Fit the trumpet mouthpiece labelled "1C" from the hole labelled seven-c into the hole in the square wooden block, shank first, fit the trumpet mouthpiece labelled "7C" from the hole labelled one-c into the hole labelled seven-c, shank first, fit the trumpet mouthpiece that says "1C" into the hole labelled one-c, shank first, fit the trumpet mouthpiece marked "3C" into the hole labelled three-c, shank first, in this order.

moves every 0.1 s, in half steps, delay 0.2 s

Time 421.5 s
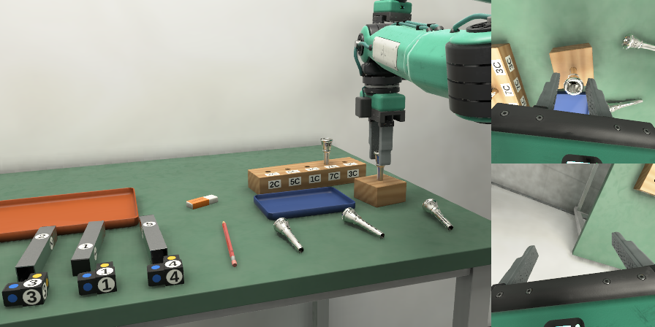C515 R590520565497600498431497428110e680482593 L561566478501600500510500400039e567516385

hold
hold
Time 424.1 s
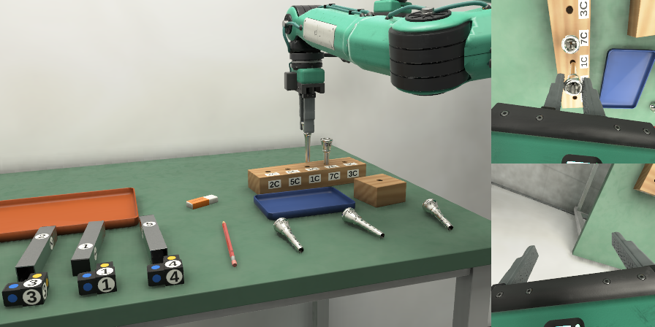C515 R590520565497600498431497428110e680482593 L530556507500600500510500400026e561512419

L503502501
L503508501
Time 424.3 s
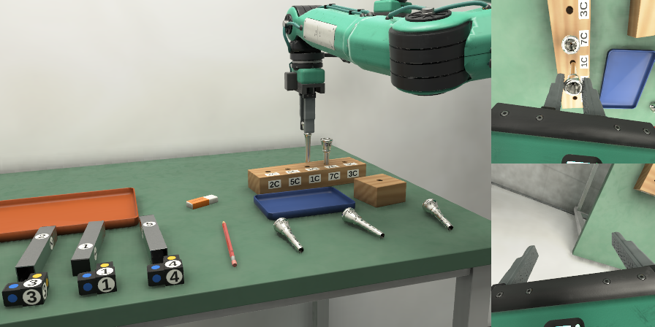C515 R590520566497600498431497428110e680482593 L530556507500600500510500400026e561512419

L503512501
L503512501
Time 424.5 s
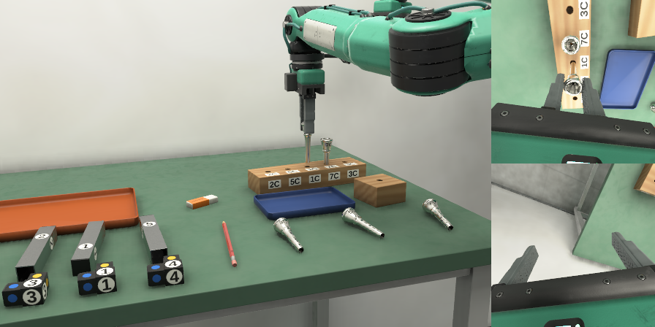C515 R590520565497600498431497428110e680482593 L530557507500600500510500400026e561512419

L503512501
L502512499
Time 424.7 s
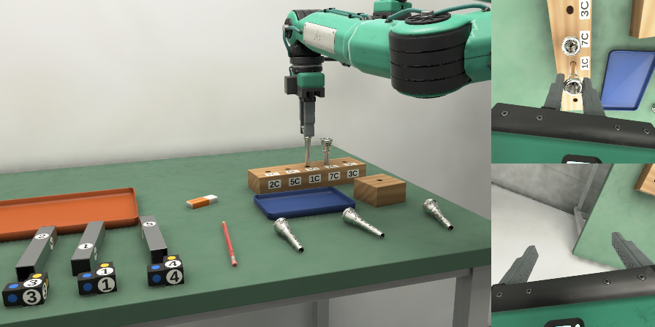C515 R590520565497600498431497428110e680482593 L530558507500600500510500400026e561513419

L502514499
L502516499
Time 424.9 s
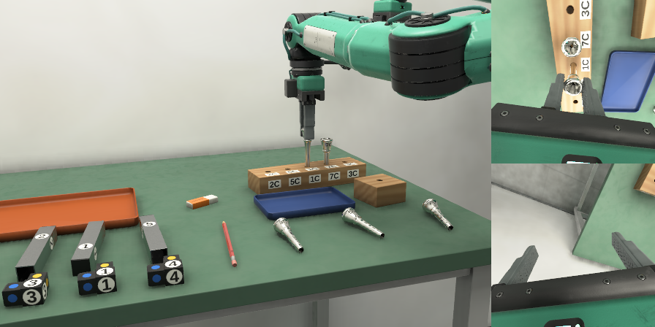C515 R590520565497600498431497428110e680482593 L530560508500600500510500400026e561513419

L504518500
L504520500
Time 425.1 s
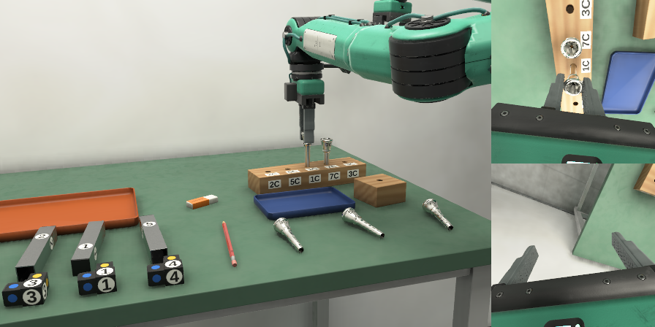C515 R590520565497600498431497428110e680482593 L530561507500600500510500400026e561514419

L503516501
L502510499
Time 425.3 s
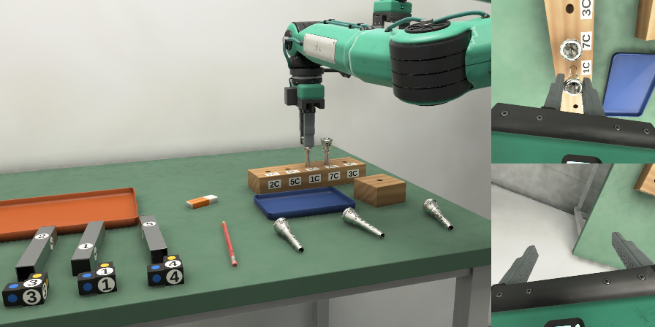C515 R590520565497600498431497428110e680482593 L530564507500600500510500400026e562515419

hold
hold
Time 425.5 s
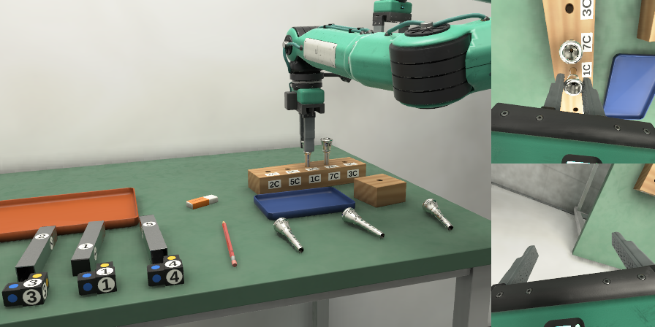C515 R590520565497600498431497428110e680482593 L530566507500600500510500400026e562516419

L502500499500500500513
hold
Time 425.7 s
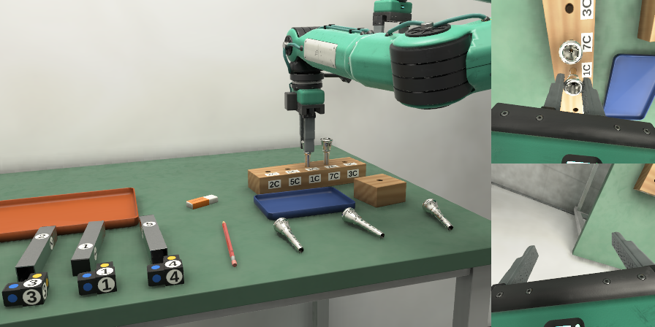C515 R590520565497600498431497428110e680482593 L530566507500600500510500400026e562517419

hold
hold
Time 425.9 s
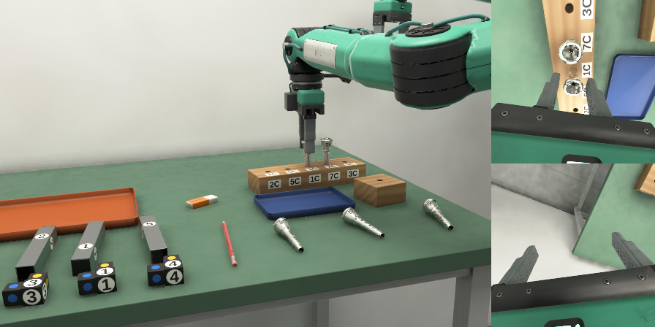C515 R590521566497600498431497428110e680482593 L530567507500600500510500400039e562517419

L504484500
L504462500
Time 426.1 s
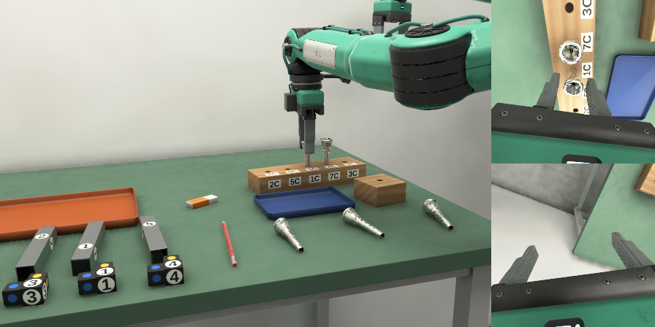C515 R590521566497600498431497428110e680482593 L530567507500600500510500400039e562517419

L505452491499506496500
L509460475498518490500
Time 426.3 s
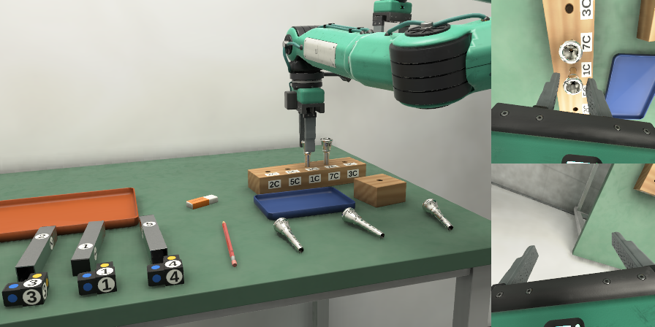C515 R590520565497600498431497428110e680482593 L530565507500600500510500400039e562516419

L510468461498526484505e497482486
L513468456497530482500
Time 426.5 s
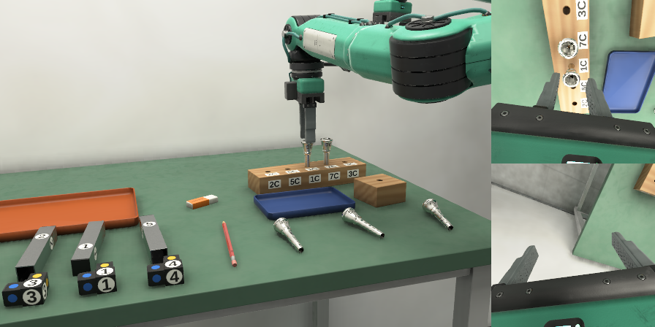C515 R590520566497600498431497428110e680482593 L531560506502600499506499400039e561514419

L512468454497530482500
L514468455496530480500
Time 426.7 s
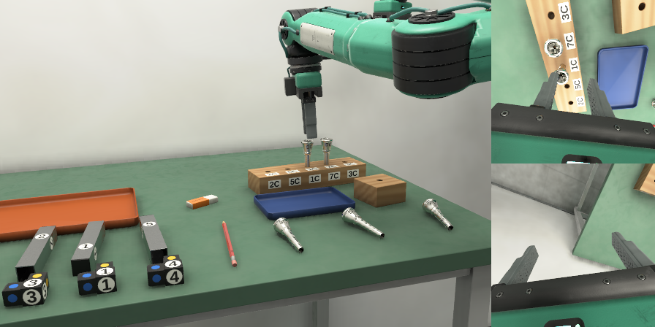C515 R590521565497600498431497428110e680482593 L531557501508600498496498400044e561513416

L512470454494530481500e498476490
L511476452495532483500e497462486
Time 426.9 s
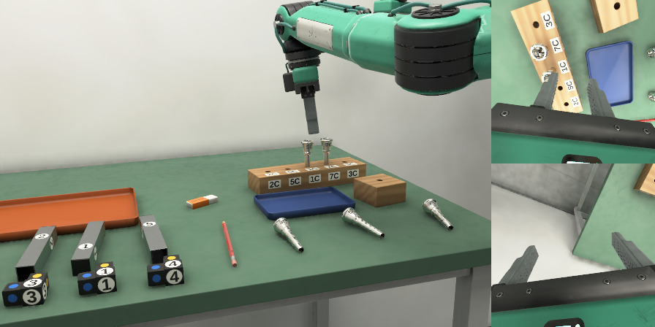C515 R590520565497600498431497428110e680482593 L533554496515599495484498401044e561511414

L513482452495530483500e497468488
L513490452493530481500e499470492
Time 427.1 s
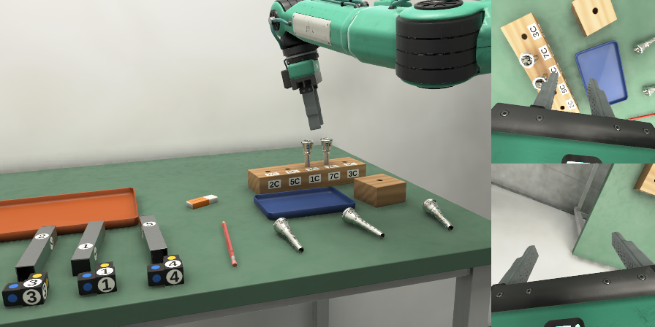C515 R590520565497600498431497428110e680482593 L533551491521597491472497404044e561509412

L511498452491530482500e499476498
L510504451491530484500e499480496
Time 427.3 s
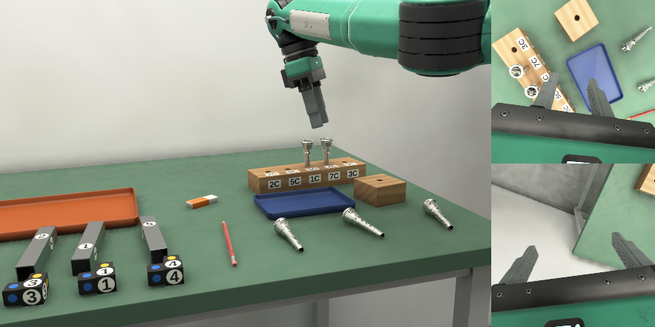C515 R590520565497600498431497428110e680482593 L534549486526596487461498408044e561505409

Re497504497 L510514451490530485500e499482496
Re497508497 L510522451488530486500e500486500
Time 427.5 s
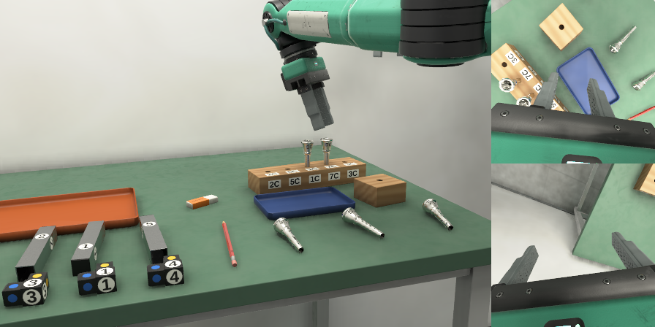C515 R590520565497600498431497428110e680482593 L535549481531593480451498413044e561502408

L509526453488530486500e498484505
Re495506498 L510536451488530486500e500484506
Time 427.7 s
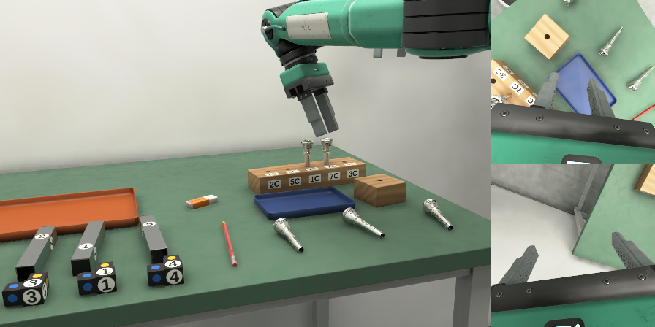C515 R590521565497600498431497428110e680482593 L536552475533590472441497419044e561500406

Re495506498 L509540451488530486500e499482509
Re497504497 L509544451486530486500e499482513
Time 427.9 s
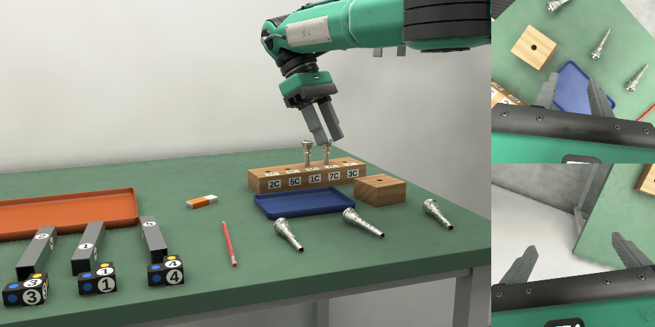C515 R590520565497600498431497428110e680482593 L537555470534587465432497427044e561498406

L507544452487530488500e499482518
L507542454487528488500e499498513
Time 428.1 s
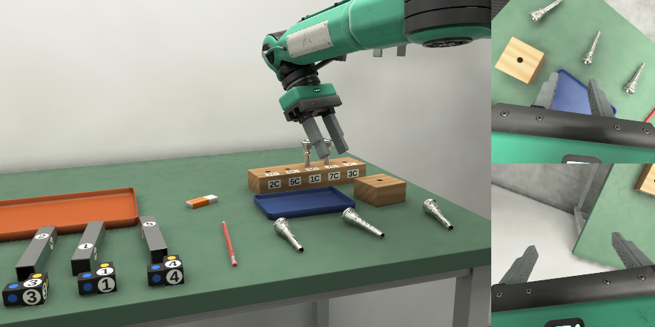C515 R590520565497600498431497428110e680482593 L537560465535583457424498435044e561496406

L506534461489524489500e499510509
L505528470493520492500e499514507
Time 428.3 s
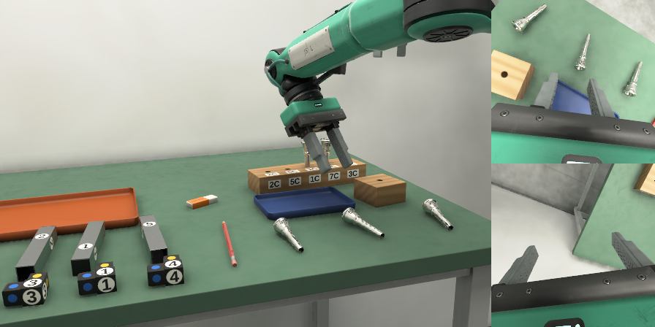C515 R590521565497600498431497428110e680482593 L538564460533580450418498442044e561494407

L503516481494512496500e499510509
L503506492
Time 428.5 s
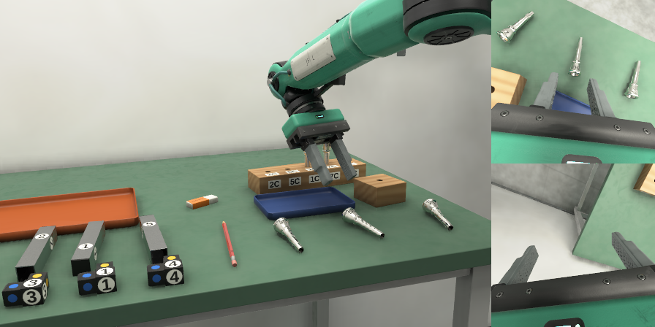C515 R590520565497600498431497428110e680482593 L538568456532576444413500450044e561495407

L504500499500502500500
hold
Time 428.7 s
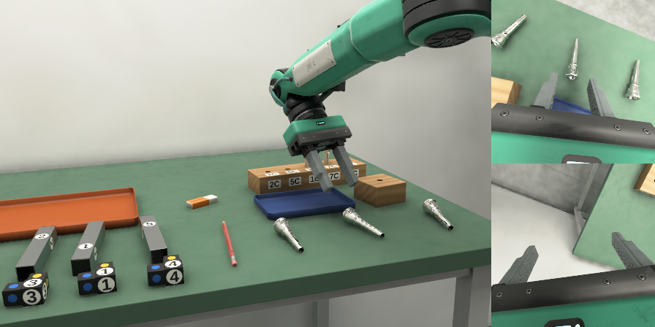C515 R590521565497600498431497428110e680482593 L538571454530574440411500455044e561495407

hold
L477496492498504501500
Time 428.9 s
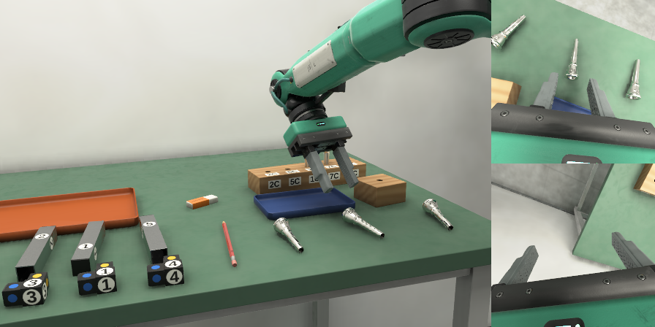C515 R590520566497600498431497428110e680482593 L538571454530574440410500455044e561496407

L450496483498508501500
L430496476500510500500
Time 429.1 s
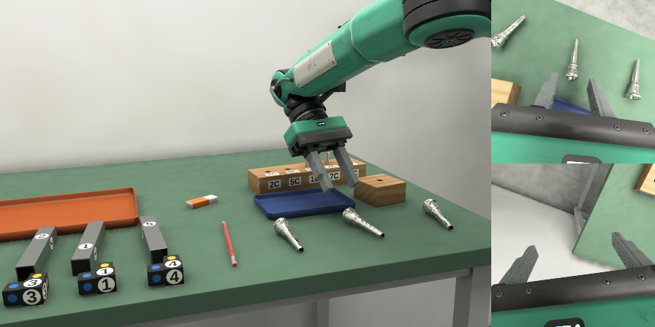C515 R590520565497600498431497428110e680482593 L538571453530574440410500456044e561496407

L420498472501512502500
L418496473501514502500e498502533
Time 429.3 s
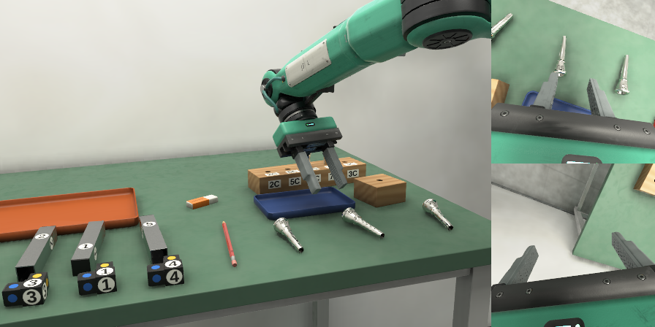C515 R590520566497600498431497428110e680482593 L531571451528574439409500459044e560496408

L425496474501514502500e496502538
L438494480501510502500
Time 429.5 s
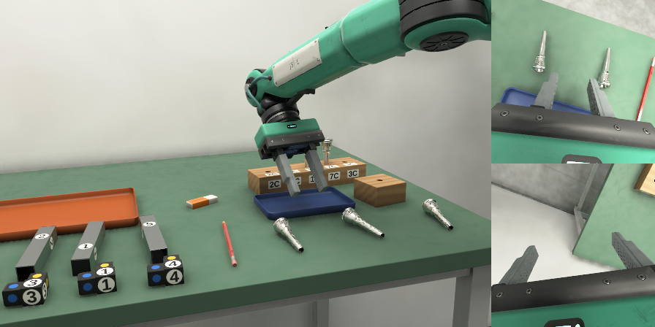C515 R589521565497600498431497428110e680482593 L521571448525574438407500463044e560497410

L455496484499508503500
L477496490
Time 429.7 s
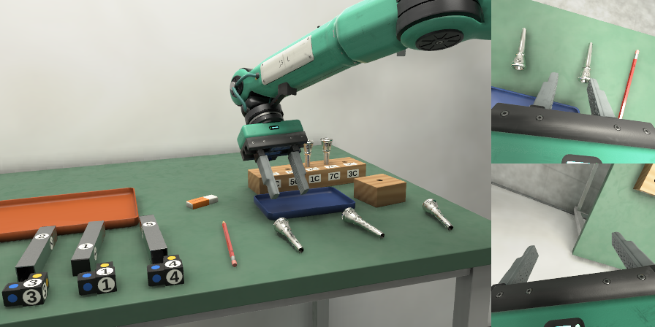C515 R590520565497600498431497428110e680482593 L513571446522574437406501467044e560496413

L495498498
hold
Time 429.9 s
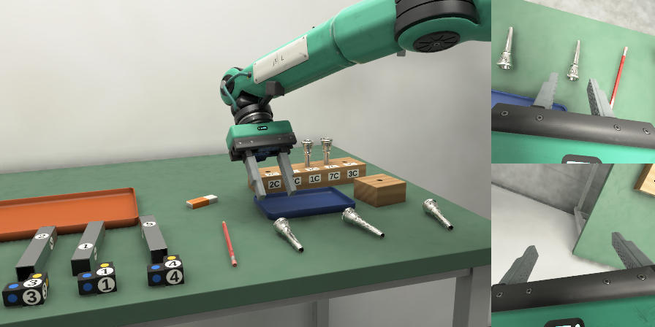C515 R590521566497600498431497428110e680482593 L510571444521574436405500469044e560497416

hold
L508518488500502500500
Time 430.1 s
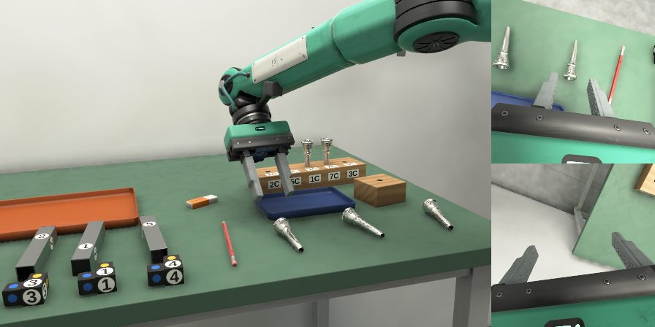C515 R590521565497600498431497428110e680482593 L508571444520574436405500469044e560497416

L514538475500504500500
L515546473500504500500
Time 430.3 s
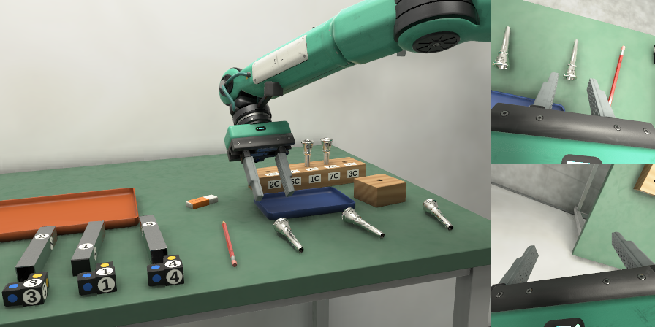C515 R590520565497600498431497428110e680482593 L509571444520574436405500470044e560497416

L511538478
L507530486500502500500
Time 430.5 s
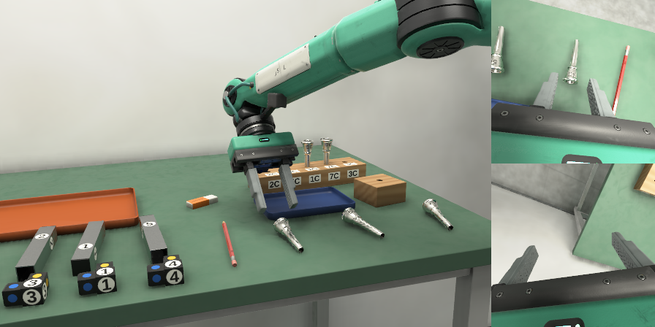C515 R590521565497600498431497428110e680482593 L510576441519574436404500471044e560499414

L506522493
L506512498
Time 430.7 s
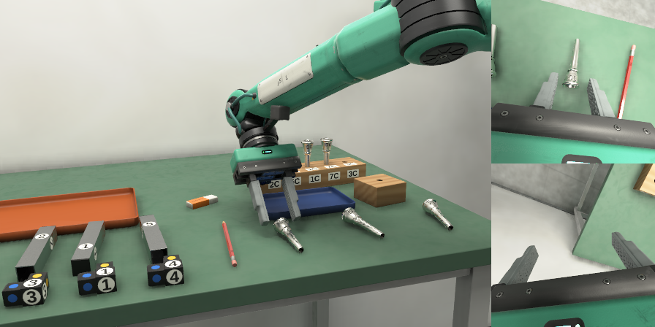C515 R590520565497600498431497428110e680482593 L511581439519574435404500472044e560501412

hold
hold
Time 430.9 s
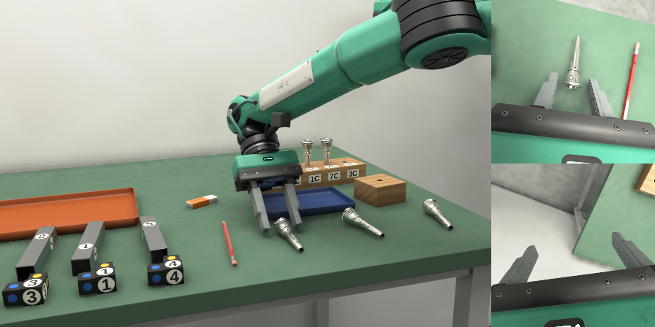C515 R590520566497600498431497428110e680482593 L511583438518574435404500473044e560502412

L504496499501500502460
L504496499501500502460
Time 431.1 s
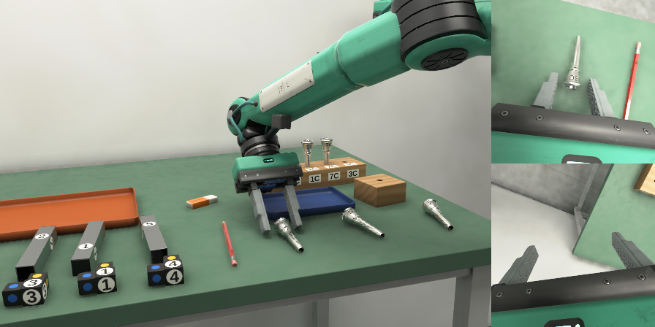C515 R590520565497600498431497428110e680482593 L511583438518574435404500473044e560503412

L502496499500500500464
hold
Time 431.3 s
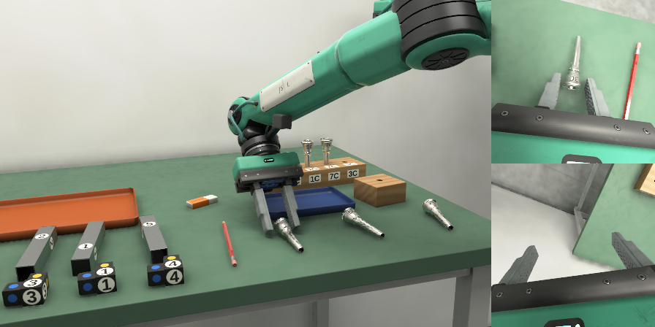C515 R590520565497600498431497428110e680482593 L511583438518574436404499473027e560502411

hold
hold
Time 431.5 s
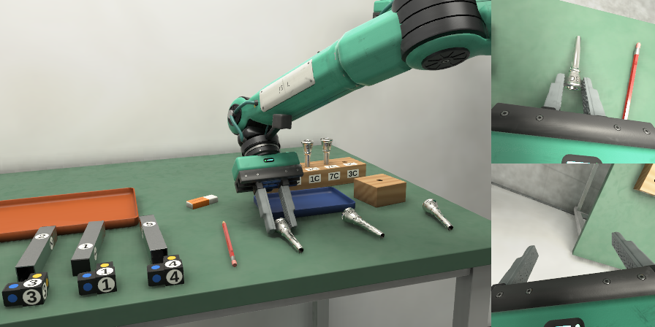C515 R590520565497600498431497428110e680482593 L511583438518574436404500473026e560502411

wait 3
L504482500
L504464500e498480505
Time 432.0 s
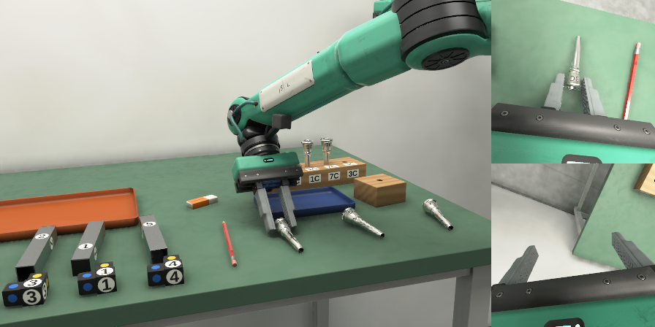C515 R590520565497600498431497428110e680482593 L511583438518574436404500473026e560502411

L504440500
L507424506503498501500
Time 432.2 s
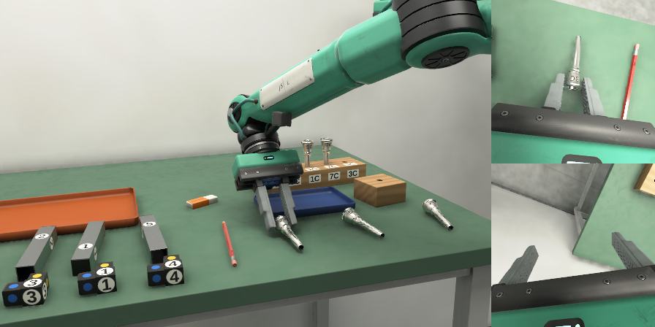C515 R589521565497600498431497428110e680482593 L511581438518574436404500473026e560502411

L517432526511492506500
L529452545520486512500
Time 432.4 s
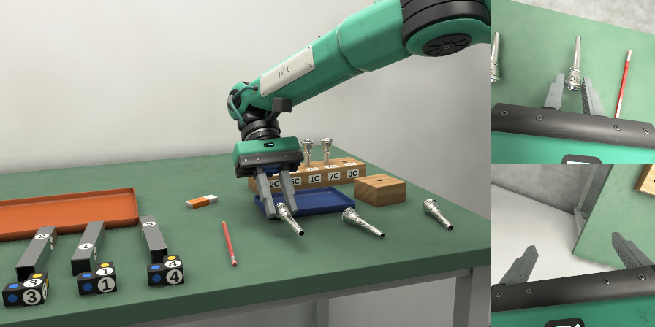C515 R590520566497600498431497428110e680482593 L511575438518575436404500473026e560498410

L537468554525482514500
L536474559527482515500
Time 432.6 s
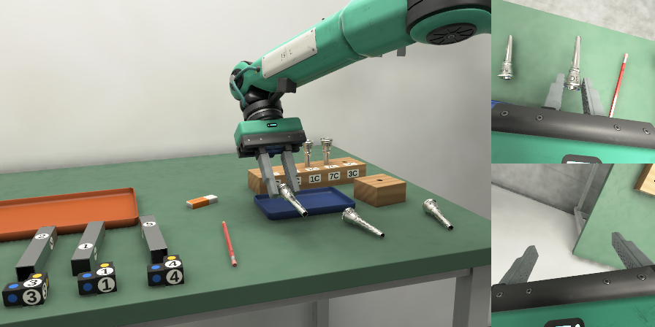C515 R590520565497600498431497428110e680482593 L512569440518577439405499470026e561494406

L536478559527482515500e503486481
L536478559526482516500
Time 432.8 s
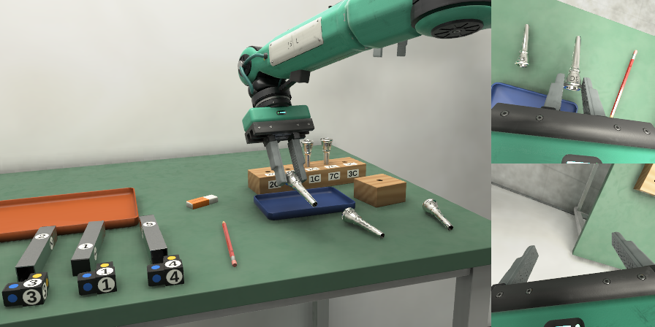C515 R590520565497600498431497428110e680482593 L517565448517585450407496462026e561493403

L537478561526482516500
L536478559527482515500
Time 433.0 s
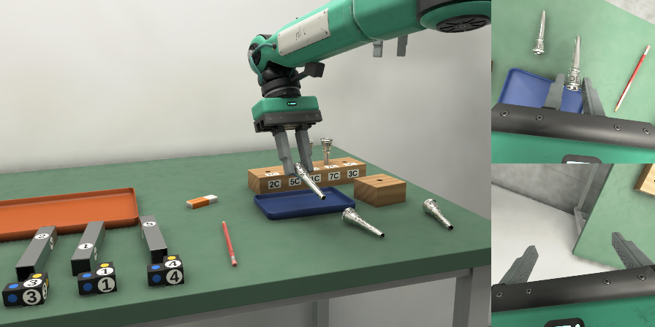C515 R590521565497600498431497428110e680482593 L521563454515590460410495456026e562491399

L534478558527480515500
L534478558528480517500
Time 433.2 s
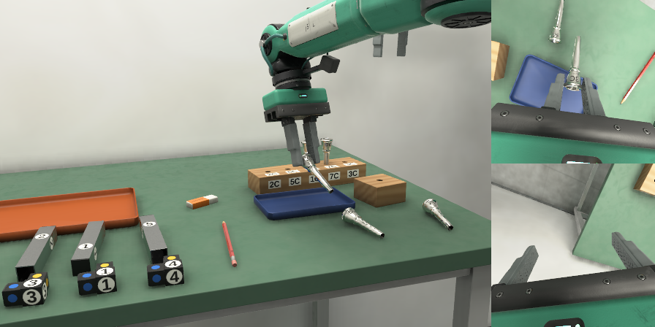C515 R590520565497600498431497428110e680482593 L524561461512595470414495450026e563490397

L535476559528482517500
L535476559526482516500e504494488
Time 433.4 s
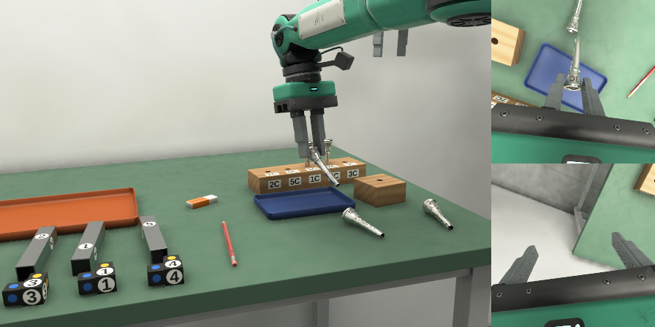C515 R590520565497600498431497428110e680482593 L527559465509597478417495444026e563490394

L534480558523482519500e502492495
L531482556522482522500e501490502
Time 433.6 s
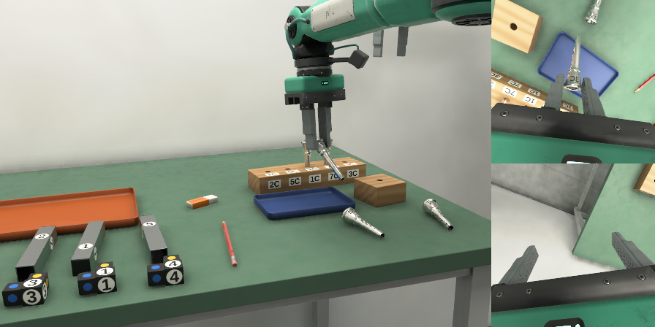C515 R590520565497600498431497428110e680482593 L531557473503600492423497437026e564490391

L531484556520482524500e500494504
L530486555517482526500
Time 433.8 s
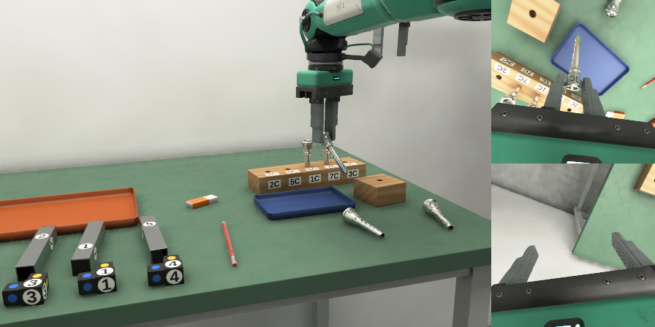C515 R590521565497600498431497428110e680482593 L535555479495600500427496431026e564489390

L530488555515482526500
L530486555517482526500
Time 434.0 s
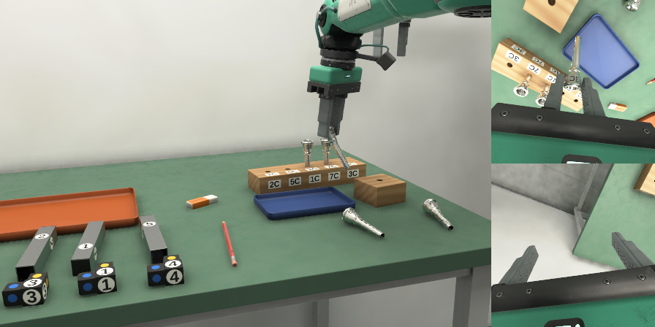C515 R590520565497600498431497428110e680482593 L538553485486599507433495426026e565488390

L530484555517482526500
L530484553517482526500
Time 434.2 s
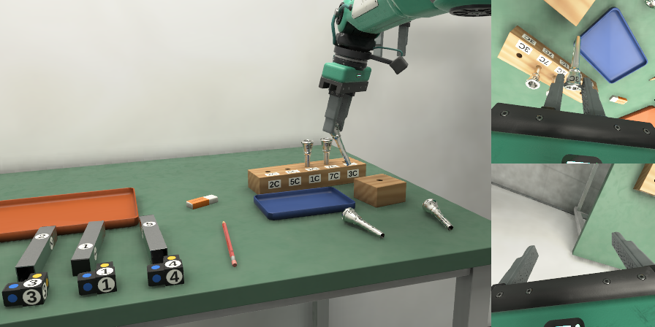C515 R590520565497600498431497428110e680482593 L541552491476596511438494422026e564487392

L532484552515482526500
L532486552516482528500
